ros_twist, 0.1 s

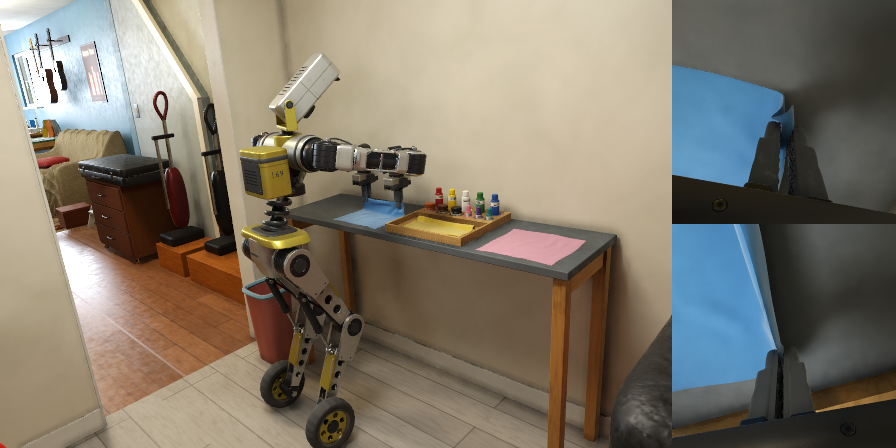R 472 -90 54, 4 1 -100, 100 7 4, 3. L 456 95 53, 4 1 -100, 100 7 4, 9. Base. Camera -882 -1576 598, 55 79 -29, 80 -59 -9

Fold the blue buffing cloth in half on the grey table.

right_twist: {linear: {x: -0.087, y: -0.007, z: 0.063}, angular: {x: 0.06, y: -0.23, z: 0.00}}
right_gripper: {position: 0.000}
left_twist: {linear: {x: -0.095, y: -0.009, z: 0.062}, angular: {x: 0.01, y: -0.23, z: 0.00}}
left_gripper: {position: 0.007}
cmd_vel: {linear: {x: 0.000, y: 0.000}, angular: {z: 0.00}}
